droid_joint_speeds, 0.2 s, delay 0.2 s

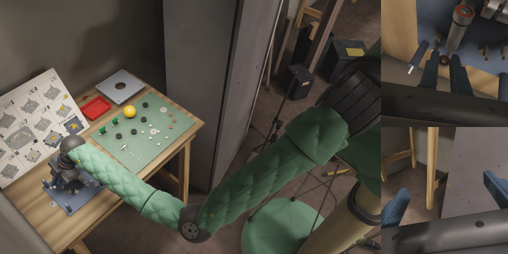R joints -44 21 -20 101 164 -29 -7, 243 -120 693, 80 58 -14, 59 -73 34, 110. L joints 16 42 2 75 11 -81 87, 730 840 903, 14 51 -85, -97 -8 -21, 17. Torso joints 891. Base. Camera -17 894 1983, 44 -45 -78, -69 -72 3

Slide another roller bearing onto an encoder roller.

[0.00, 0.00, 0.00, 0.00, 0.00, 0.00, 0.00, 0.00, -0.01, -0.01, 0.00, -0.01, -0.01, 0.02, 0.01, 1.00, 0.000, 0.000, 0.000, 0.00]
